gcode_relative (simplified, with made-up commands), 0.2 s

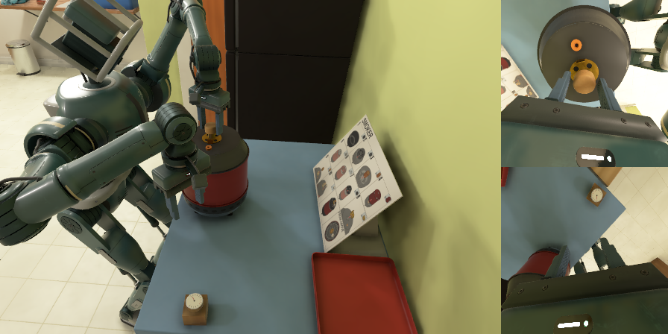R 422 -293 305, 0 0 -100, -50 -87 0, 58. L 366 21 310, 0 1 -100, -95 30 1, 50. Base. Camera 660 -734 803, -17 76 -62, 97 24 2

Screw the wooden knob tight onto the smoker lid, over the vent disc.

T2 G91 G1 X0.2 Y-1.1 Z-0.9 A0.0 B0.0 C0.0 S11.9
